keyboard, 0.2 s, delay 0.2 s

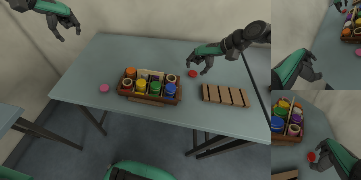R 244 388 382, -1 100 -1, -71 0 70, 30, tips 15 16 125, 15 78 125, 6 43 74, -10 40 66, -21 39 60. L -261 241 438, -12 98 13, -76 -1 -65, 30, tips 15 -16 125, 15 -78 126, 7 -44 74, -10 -41 66, -21 -39 60. Base. Camera 429, -4 81 58, 100 5 0

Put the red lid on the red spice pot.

R> f4 s1
